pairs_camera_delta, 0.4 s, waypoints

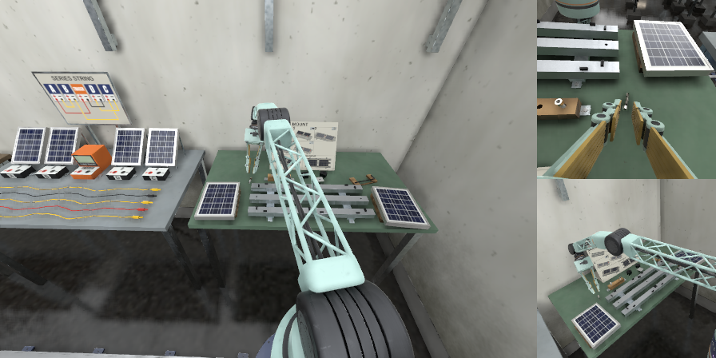R -103 -57 1201, -13 99 1, -98 -12 15, 24. Base. Camera 1605, 0 -76 -64

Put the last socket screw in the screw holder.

position x=-2 y=+37 z=+2 rotation rx=+0.2 ry=+2.4 rz=+1.9 | base forward=+0 left=+0 turn_left=+0.0
